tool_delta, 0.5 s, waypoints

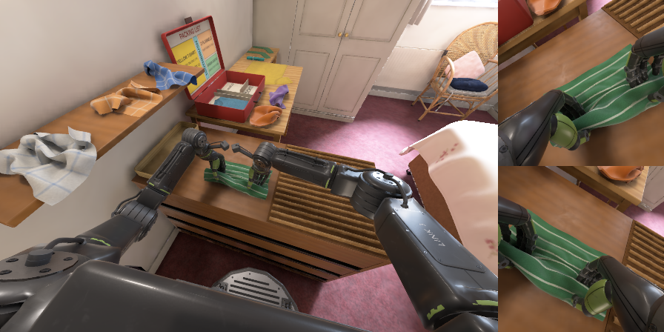R 7 588 392, -31 90 -31, 28 40 87, 25, tips 15 28 124, 21 68 125, 4 67 125, -12 73 122, -27 65 109. L -129 589 435, 6 90 -43, -28 -40 -87, 24, tips 15 -29 123, 21 -67 125, 4 -69 125, -12 -78 122, -27 -66 109. Base. Head 12 50. Camera 1313, 0 77 64, 100 0 0

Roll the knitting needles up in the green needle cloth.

R501497498534500507507t500496501i500503501m500503501r500498500l500508500 L501504497465500493502t500501500i500499500m500500500r500500500l500500500 B500500500 E499500
